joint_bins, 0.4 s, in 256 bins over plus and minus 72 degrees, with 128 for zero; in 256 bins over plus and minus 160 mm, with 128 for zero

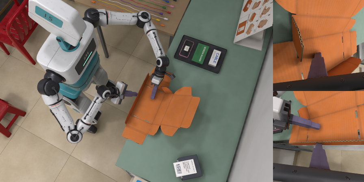R joints 37 30 -57 130 31 -79 85, 423 6 915, 49 47 -73, -3 -83 -56, 0. L joints 74 35 -86 81 104 -58 38, 528 48 877, 2 -58 -81, 0 -81 58, 0. Torso joints 374. Base. Camera 738 -504 2422, -19 33 -93, 91 42 -4

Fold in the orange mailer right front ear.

116 160 143 136 158 149 117 0 128 128 128 128 128 128 128 0 128 128 128 128
